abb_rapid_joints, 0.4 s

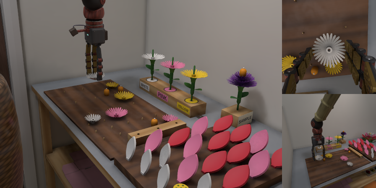R joints -11 36 30 76 0 37 37, 663 126 89, 0 0 -100, 43 90 0, 68. Torso joints 267. Camera -208 -734 489, 75 55 -37, 60 -80 3
MoveAbsJ [-11.1,36.0,30.1,76.2,-0.1,37.4,36.7], vmax, fine, tool0;
g_MoveTo 67.7;
Set_torso [266.8];

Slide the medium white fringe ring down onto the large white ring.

MoveAbsJ [-5.5,38.1,24.2,69.4,-0.2,48.1,31.2], vmax, fine, tool0;
g_MoveTo 66.5;
